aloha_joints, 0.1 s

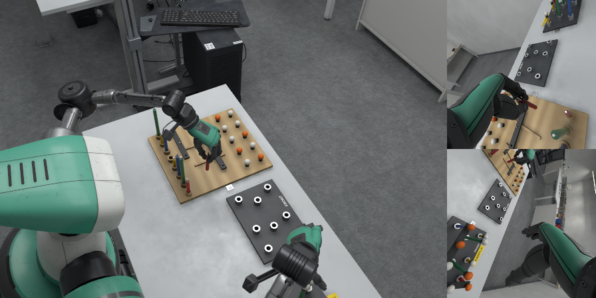R joints -1 114 39 103 121 -64 -57, 540 -309 329, 46 -27 -84, 31 94 -14, 96, tips 15 -12 123, 21 106 124, 4 106 125, -13 107 122, -28 104 102. L joints 89 70 -65 117 89 -65 2, 513 193 142, -1 0 -100, -72 70 1, 2, tips 15 -38 124, 24 -56 126, 6 -55 125, -10 -42 56, -22 -41 51. Torso joints 151. Base. Camera 180 -571 1211, 29 56 -78, 89 -45 1
[1.545, 1.222, -1.132, 2.044, 1.550, -1.132, 0.035, 0.02, 0.015, -0.038, 0.124, 0.024, -0.056, 0.126, 0.006, -0.055, 0.125, -0.010, -0.042, 0.056, -0.022, -0.041, 0.051, -0.024, 1.989, 0.686, 1.793, 2.115, -1.112, -0.993, 1.00, 0.015, -0.012, 0.123, 0.021, 0.106, 0.124, 0.004, 0.106, 0.125, -0.013, 0.107, 0.122, -0.028, 0.104, 0.102, 0.151, 0.000, 0.000, 0.000]

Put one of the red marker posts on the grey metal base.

[1.572, 1.020, -1.171, 1.960, 1.411, -1.161, 0.185, 0.00, 0.017, -0.050, 0.120, 0.022, -0.048, 0.123, 0.006, -0.051, 0.123, -0.010, -0.042, 0.056, -0.021, -0.041, 0.051, -0.024, 1.988, 0.686, 1.792, 2.115, -1.112, -0.994, 1.00, 0.015, -0.012, 0.123, 0.021, 0.106, 0.124, 0.004, 0.106, 0.125, -0.013, 0.107, 0.122, -0.028, 0.104, 0.102, 0.151, 0.000, 0.000, 0.000]
